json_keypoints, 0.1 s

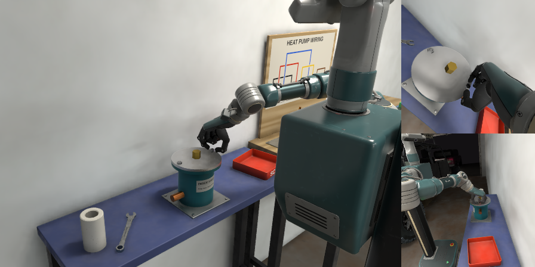R 504 -138 931, 2 1 -100, 98 20 3, 10, tips 17 29 107, 18 65 108, 6 44 74, -10 40 66, -21 39 60. Camera -198 606 1407, 66 -65 -38, -69 -72 2
{"arm": {"points": [501.0, -139.0, 1051.3, 489.0, -141.3, 931.0, 518.9, -135.3, 931.8], "thumb": [17.4, 28.9, 106.6], "index": [17.8, 65.3, 108.1], "middle": [6.4, 43.5, 74.2], "ring": [-9.8, 40.2, 66.0], "little": [-21.5, 38.7, 59.6]}}

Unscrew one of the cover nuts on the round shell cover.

{"arm": {"points": [500.9, -137.2, 1049.6, 489.9, -134.7, 929.2, 519.3, -143.3, 930.2], "thumb": [17.4, 29.0, 106.6], "index": [18.3, 65.0, 108.0], "middle": [6.4, 43.7, 74.3], "ring": [-9.8, 40.3, 65.9], "little": [-21.3, 38.8, 59.7]}}
